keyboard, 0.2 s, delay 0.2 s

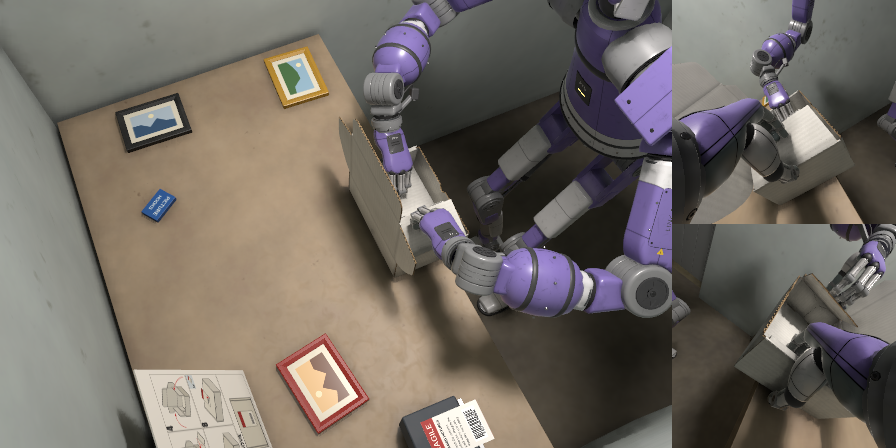R 127 1274 748, -13 99 -7, 38 -2 -93, 58, tips 15 11 124, 21 85 125, 4 83 125, -12 79 122. L 199 1182 557, -9 97 22, 38 24 -89, 49, tips 15 -15 124, 21 -77 125, 4 -80 125, -13 -81 122. Base. Camera 2092, 0 90 44, 100 0 0

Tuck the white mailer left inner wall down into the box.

R> x1 L> a2 f15 w5 k1 x22 thumb -3 38 12 index 0 -20 5 middle 0 -8 3
